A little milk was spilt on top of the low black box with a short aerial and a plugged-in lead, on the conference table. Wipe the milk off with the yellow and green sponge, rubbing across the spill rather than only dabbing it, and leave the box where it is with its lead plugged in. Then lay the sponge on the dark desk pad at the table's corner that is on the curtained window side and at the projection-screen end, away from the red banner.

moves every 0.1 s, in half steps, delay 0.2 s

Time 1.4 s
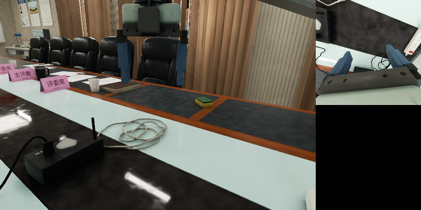C519 R498522342500600500599500487094e521473337

hold
R502500506500504500500
R508502516502508502500
R515504532504516502500
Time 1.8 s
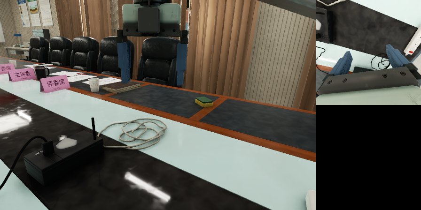C519 R498522342500600500599500487094e521473337

R525508549504524504500
R530510563504528504500
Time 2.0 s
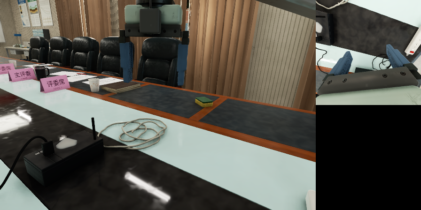C519 R499522345499600501599501483094e522473338

R534510569506532506500
R534510573506536506500
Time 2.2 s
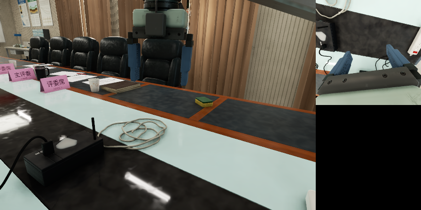C519 R502523351498600503596503473094e525474342

R534510573506536504500
R534510573508536504500
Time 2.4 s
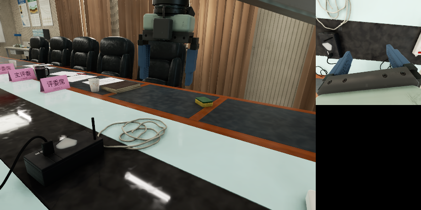C519 R506524359496600505592506461094e529475347

R536510575508536506500
R536512573506534506500
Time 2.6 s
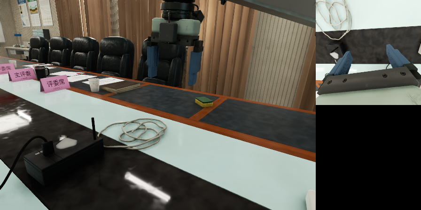C519 R509526367495600508586508449094e533476353

R536512577506536506500
R536512575506536506500
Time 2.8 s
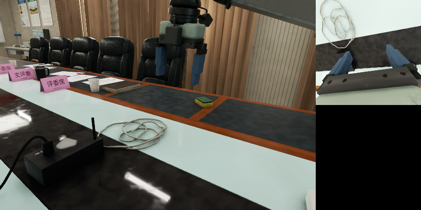C519 R513527375494599511578512438094e538477358

R536512575508536506500
R538514575508536506500
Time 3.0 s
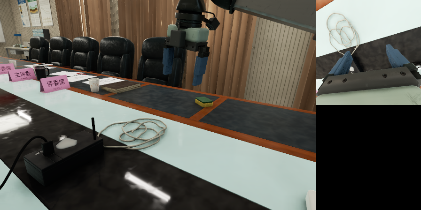C519 R517528383493599514568515428094e542479364

R536514573506534508500
R536514575504534510500
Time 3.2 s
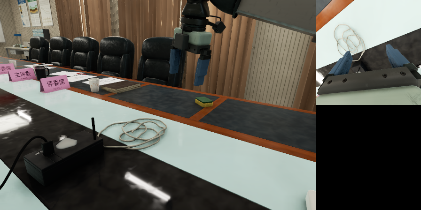C519 R521530391493598518557518420094e546480369

R536514575506534512500
R534516575506534512500
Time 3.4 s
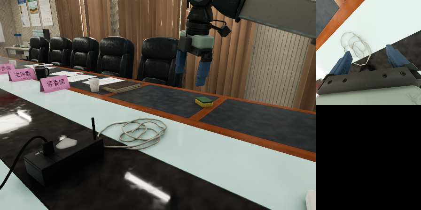C519 R525531400492598520545521414094e549482375

R536518577506534512500
R536518575506534512500
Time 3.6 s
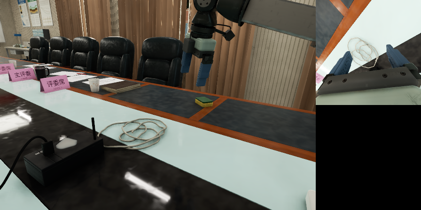C519 R529533408490597523533525409094e554484381

R536518573506534514500
R534518573504534514500
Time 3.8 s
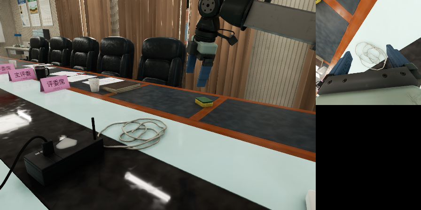C519 R533535416489596526519528406094e558486387

R536520575504534512500
R538522577506534512500
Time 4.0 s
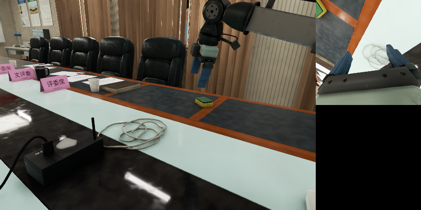C519 R537537425487595529505530405094e563488392

R536522575506534512500
R536520575506534512500
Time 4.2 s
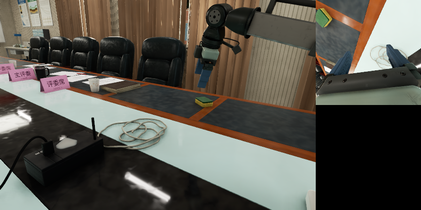C519 R541539433487594532491531405094e566491398

R536522575504532514500
R536524577504532516500
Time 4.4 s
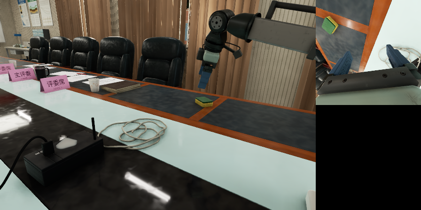C519 R545542441487592536477532408094e570493403

R538526579504532518500
R538524577503530520500
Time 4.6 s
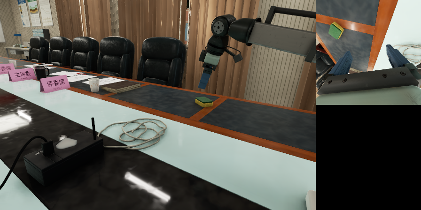C519 R549544450486591538464532412094e573496409

R536526575503530520500
R538528577504532518500
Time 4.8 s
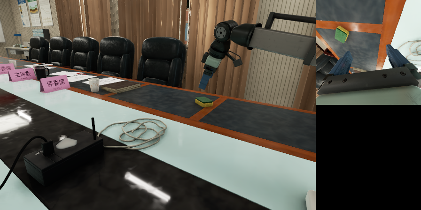C519 R553547458485590541452530418094e578499416

R538528579504532518500
R536528577504530518500
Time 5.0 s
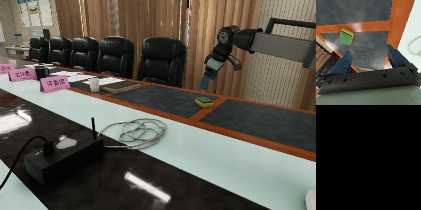C519 R557550467483588544440526424094e582503421

R536528577503530520500
R534526571503530520500
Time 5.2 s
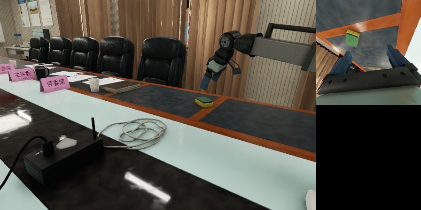C519 R561553476482586547430522432094e586506428

R528526561504532518500
R523528555504530518500
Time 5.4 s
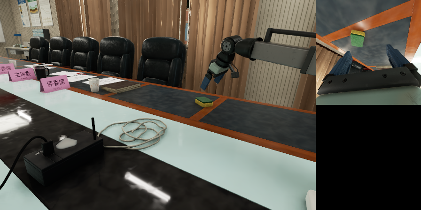C519 R565556484481584550421517441094e590510434

R519534552504526518500
R517546554502522516500
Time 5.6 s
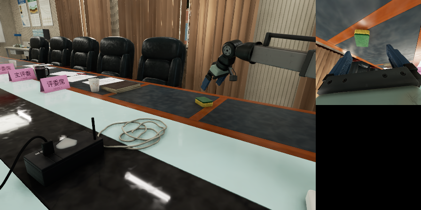C519 R568559490482583553413512452094e592513439

R509554554502516512500
R503554544504512510500
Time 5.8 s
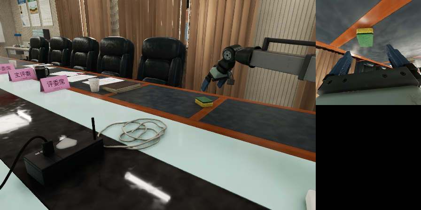C519 R570564496481581556408506460094e594518443

R499542528504510508500
R498524512502506504500
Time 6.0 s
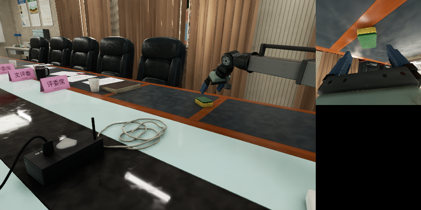C519 R570570502481580558406503465094e595523447

R498510506500502502500
R500502500
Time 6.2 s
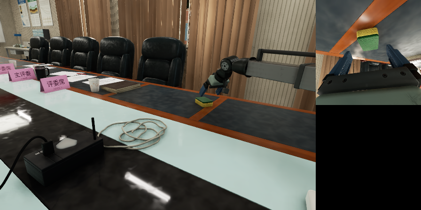C519 R570574505481578559405500469094e595528449

hold
hold
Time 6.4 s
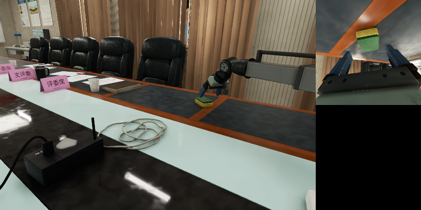C519 R570574505480578559405500469094e595530450

hold
R498508508
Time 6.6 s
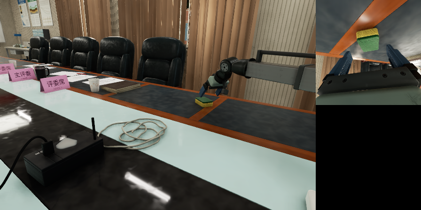C519 R570574505480578559405500469094e595530450

R494520516
R487532526
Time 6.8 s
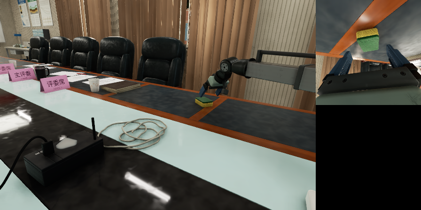C519 R570574505480578559405500469094e595530450

R485540532
R487540532
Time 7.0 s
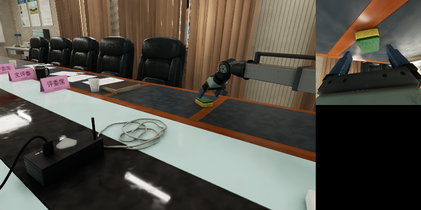C519 R569577507480578559405500469094e594531452

R489534528500500500460
R491528522500500500460
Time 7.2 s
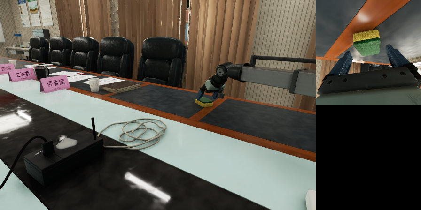C519 R568582511480578559405500469094e593535455

R494522516500500500460
R498512508
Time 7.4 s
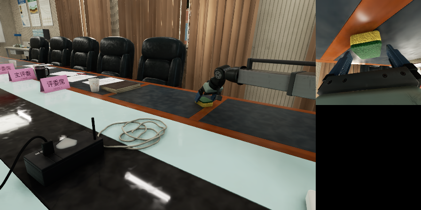C519 R567585514480578559405500469094e591539458

R500504504500500500460
hold
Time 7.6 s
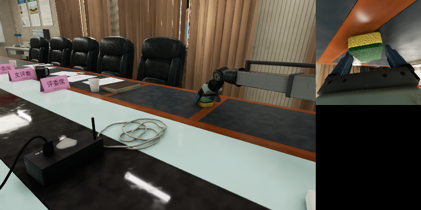C519 R566588515480578559405500469082e591541460

hold
hold
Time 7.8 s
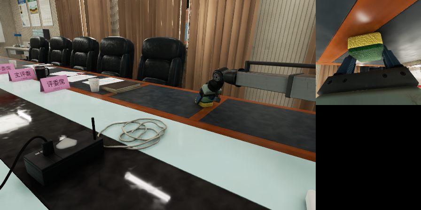C519 R566588516480578559405500469065e591541460

hold
hold
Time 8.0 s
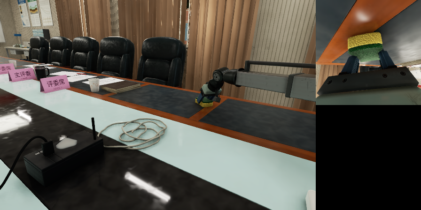C519 R566587516480578559405500469049e591541460

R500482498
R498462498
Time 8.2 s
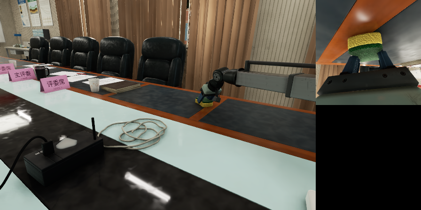C519 R566587515480578559405500469049e591541460

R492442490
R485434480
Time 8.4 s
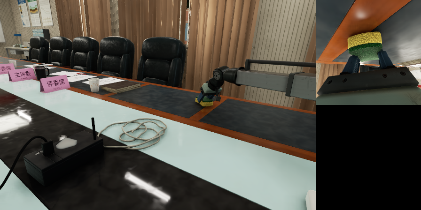C519 R566585515480578559405500469048e591540460

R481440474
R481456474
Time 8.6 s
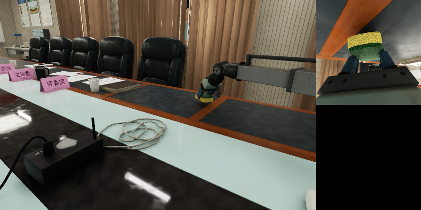C519 R565578514480578559405500469056e590535459

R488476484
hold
